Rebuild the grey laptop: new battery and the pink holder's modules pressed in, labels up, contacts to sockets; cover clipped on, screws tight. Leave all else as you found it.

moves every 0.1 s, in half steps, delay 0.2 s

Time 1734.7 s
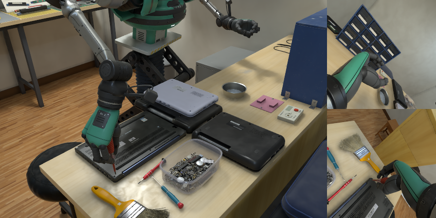C531 R463622395498597525465523409010t515533624i524558625m506556625r490544556l478542551e429529467 L590594575479500402402500521042t515482624i523425626m506425625r490460566l479461560e535562691

R501498498498436499500
hold
R501498498498496499500
hold
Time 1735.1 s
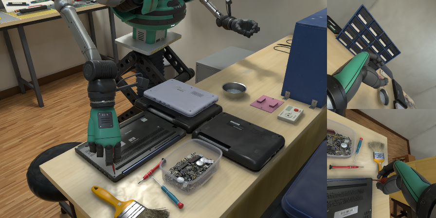C531 R463623395483597519526523406010t515533624i524558625m506556625r490544556l478542551e426526470 L590594575478500402402500522042t515482624i523425626m506425625r490460566l479461560e535562691

hold
R498504499
R497506500
R497506500
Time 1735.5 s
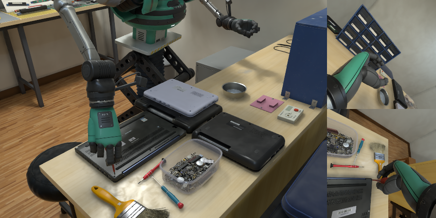C531 R463622394483597518528522407010t515533624i524558625m506556625r490544556l478542551e426526470 L590595575478500402402500522042t515482624i523425626m506425625r490460566l479461560e535562691

hold
R500502500
R500504500
hold
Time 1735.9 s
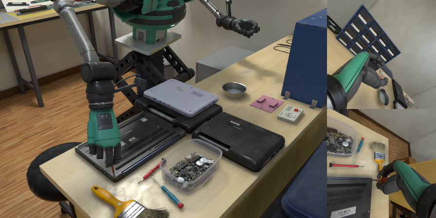C531 R462624394483597518528522407010t515533624i524558625m506556625r490544556l478542551e426526470 L590594575479500402402500521042t515482624i523425626m506425625r490460566l479461560e535562691

hold
R501502498
Rt502518494
hold
R500500500
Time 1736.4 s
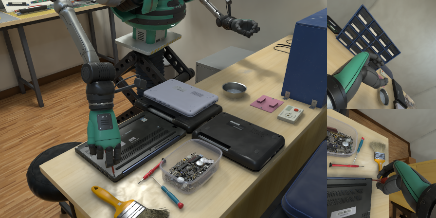C531 R462624394483597518528522407010t515533624i524558625m506556625r490544556l478542551e426526470 L590595575479500402402500521042t515482624i523425626m506425625r490460566l479461560e535562691

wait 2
R500502500501504498500
R500502500501510498500
R500504500500514500500
R500504500500516500500
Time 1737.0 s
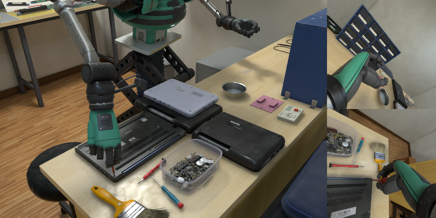C531 R462624394484597518527522406010t515533624i524558625m506556625r490544556l478542551e426527470 L590594575479500402402500521042t515482624i523425626m506425625r490460566l479461560e535562691

R500504500502516501500
R500506500502518501500
R499506502500522500500
R499506502500524500500
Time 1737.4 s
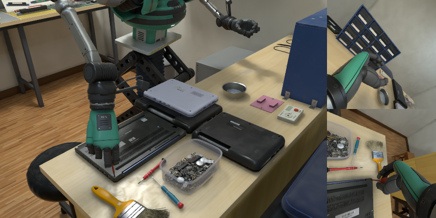C531 R462624394486597520517523404010t515533624i524558625m506556625r490544556l478542551e427527469 L590595575479500402402500521042t515482624i523425626m506425625r490460566l479461560e535562691

R499504502500526500500
R498504499501528498500
R498506499503530500500
R499506502502532501500
